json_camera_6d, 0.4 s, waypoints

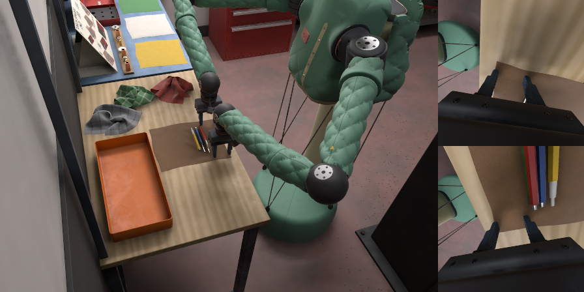R -50 -111 1702, -5 70 71, -95 19 -25, 52. L 12 28 1573, -5 70 72, -95 18 -25, 52. Base. Camera 2011, 5 -69 -72
{"right": {"position": [-0.050, -0.111, 1.702], "rotation": [0.311, 0.692, -0.652, -0.949, 0.188, -0.254], "gripper": 0.052}, "left": {"position": [0.012, 0.028, 1.573], "rotation": [0.304, 0.694, -0.653, -0.951, 0.184, -0.247], "gripper": 0.052}, "base": [0.000, 0.000, 0.000]}

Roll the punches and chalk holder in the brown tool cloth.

{"right": {"position": [-0.052, -0.109, 1.703], "rotation": [0.311, 0.693, -0.650, -0.949, 0.190, -0.252], "gripper": 0.042}, "left": {"position": [0.010, 0.030, 1.574], "rotation": [0.304, 0.695, -0.652, -0.951, 0.187, -0.245], "gripper": 0.042}, "base": [0.000, 0.000, 0.000]}
